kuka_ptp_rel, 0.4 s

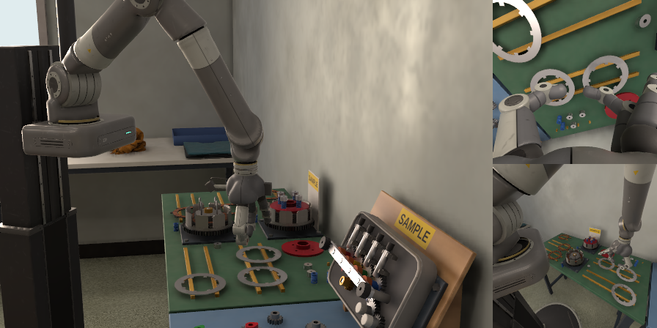R joints 21 49 21 109 -39 32 -83, 562 -28 84, 0 3 -100, -9 100 3, 27, tips 0 -26 158, 30 124 157, 0 24 160, -30 124 157. Torso joints 930. Base. Camera 1012 -1365 594, -31 93 -22, 95 32 -1

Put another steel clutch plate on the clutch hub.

PTP_REL {A1 4.48, A2 3.96, A3 2.53, A4 -6.35, A5 -3.09, A6 4.63, A7 -13.17}
GRIP(26.8)
